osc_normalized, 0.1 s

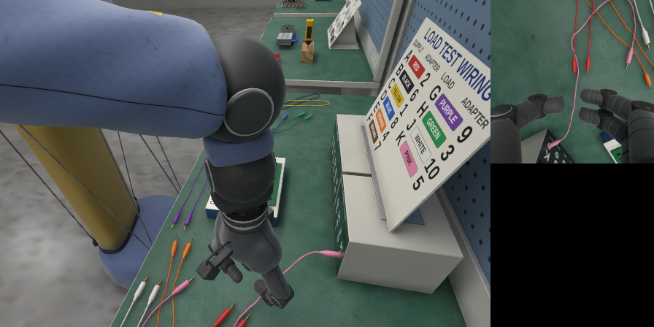R 622 -679 954, 1 0 -100, -71 71 0, 20, tips 0 -22 159, 15 20 161, -15 21 160. Base. Camera 640 -906 1416, -5 76 -65, 100 2 -5

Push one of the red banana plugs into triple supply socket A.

[-0.023, -0.019, -0.061, 0.020, 0.007, 0.016, 0.73, 0.000, 0.000, 0.000, 0.000, 0.000, 0.000, 0.000, 0.000, 0.000, 0.000, 0.000, 0.000]
